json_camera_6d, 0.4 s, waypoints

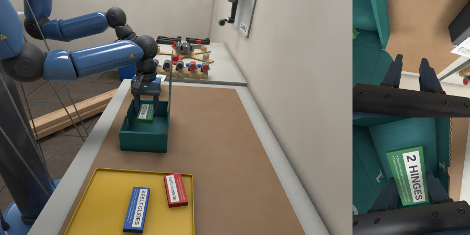R -107 -25 799, -6 85 53, -100 -6 -1, 54. L -120 -201 927, 47 76 46, 3 -53 85, 34. Base. Camera 512, 5 -85 -53
{"right": {"position": [-0.107, -0.025, 0.799], "rotation": [-0.021, 0.528, -0.849, -0.998, -0.061, -0.013], "gripper": 0.054}, "left": {"position": [-0.120, -0.201, 0.927], "rotation": [-0.884, 0.384, 0.267, 0.027, -0.529, 0.848], "gripper": 0.034}, "base": [0.000, 0.000, 0.000]}

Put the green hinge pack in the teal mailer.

{"right": {"position": [-0.109, 0.023, 0.830], "rotation": [-0.021, 0.532, -0.846, -0.998, -0.059, -0.013], "gripper": 0.051}, "left": {"position": [-0.120, -0.201, 0.926], "rotation": [-0.884, 0.384, 0.268, 0.027, -0.529, 0.848], "gripper": 0.034}, "base": [0.000, 0.000, 0.000]}
